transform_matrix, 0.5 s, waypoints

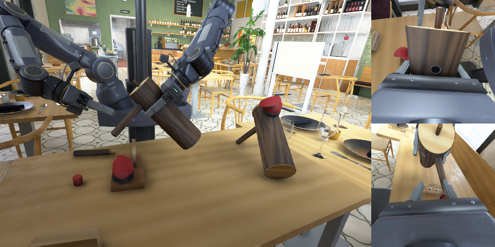R 447 -169 979, 26 88 -40, 91 -8 41, 50. L 450 -49 984, -10 -72 -68, -98 17 -4, 90. Base. Camera 1088 -156 1188, -87 32 -36, 33 94 5
right matrix: -0.325 0.910 0.257 0.447 0.464 -0.083 0.882 -0.169 0.824 0.406 -0.395 0.979; gripper: 0.050
left matrix: -0.146 -0.985 -0.096 0.450 -0.670 0.170 -0.723 -0.049 0.728 -0.041 -0.684 0.984; gripper: 0.090
base: 0.000 0.000 0.000

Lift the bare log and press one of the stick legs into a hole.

right matrix: 0.045 0.993 0.112 0.393 0.807 -0.103 0.581 -0.225 0.588 0.064 -0.806 0.889
left matrix: -0.130 -0.990 -0.052 0.452 -0.681 0.127 -0.721 -0.046 0.721 -0.058 -0.691 0.986; gripper: 0.080
